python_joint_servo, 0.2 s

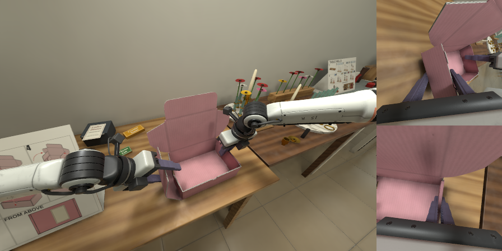R joints 112 51 -125 113 -98 57 49, 495 -228 46, 29 7 -95, 24 -97 0, 8. L joints 77 48 -89 131 -122 52 100, 410 15 80, 34 -57 -75, 5 -79 62, 70. Torso joints 307. Camera 155 -14 489, 78 -12 -62, -16 -99 0
right.servo_j([1.947, 0.884, -2.174, 1.964, -1.707, 0.988, 0.857])
right.gripper.move(0.008)
left.servo_j([1.351, 0.832, -1.557, 2.283, -2.125, 0.907, 1.744])
left.gripper.move(0.070)
torso.move(0.307)

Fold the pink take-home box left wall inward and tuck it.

right.servo_j([1.941, 0.874, -2.174, 1.956, -1.698, 0.989, 0.854])
right.gripper.move(0.005)
left.servo_j([1.376, 0.802, -1.553, 2.273, -2.102, 0.960, 1.756])
left.gripper.move(0.062)
